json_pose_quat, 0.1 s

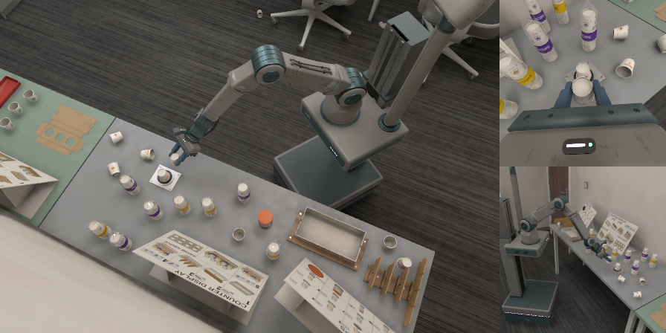R 756 -151 109, 76 6 -65, 7 -100 -1, 39. Base. Camera 744 577 1443, -16 -37 -91, -88 48 -4
{"arm": {"position": [0.756, -0.151, 0.109], "rotation": [0.020, -0.907, -0.032, -0.419], "gripper": 0.039}, "base": [0.000, 0.000, 0.000]}

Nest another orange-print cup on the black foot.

{"arm": {"position": [0.771, -0.150, 0.109], "gripper": 0.038}}
